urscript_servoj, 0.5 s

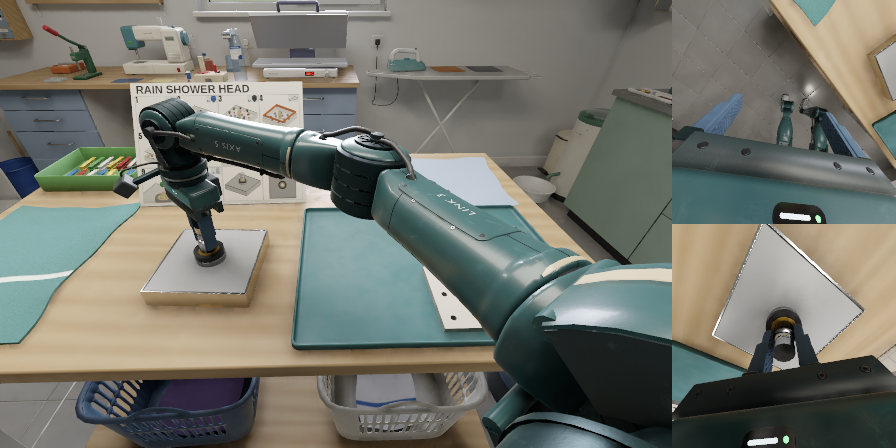R joints 88 12 -81 49 -97 96 115, 607 -109 80, 0 0 -100, 98 20 0, 28. L joints 119 44 -97 86 -70 104 -136, 480 244 254, 0 0 -100, 0 -100 0, 110. Torso joints 374. Base. Head -35 36. Camera 101 -50 437, 67 -46 -59, -57 -82 0
servoj([1.5379, 0.2079, -1.4104, 0.8633, -1.6913, 1.6672, 2.0143]) # right
rq_move(190) # right
servoj([2.0755, 0.7680, -1.6949, 1.5085, -1.2201, 1.8197, -2.3785]) # left
rq_move(0) # left
set_torso([0.374])
set_base([0.000, 0.000, 0.0000])
set_head([-0.6025, 0.6262])

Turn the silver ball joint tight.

servoj([1.5386, 0.2107, -1.4104, 0.8698, -1.6907, 1.6680, 2.0184]) # right
rq_move(155) # right
set_base([0.000, 0.000, -0.0003])
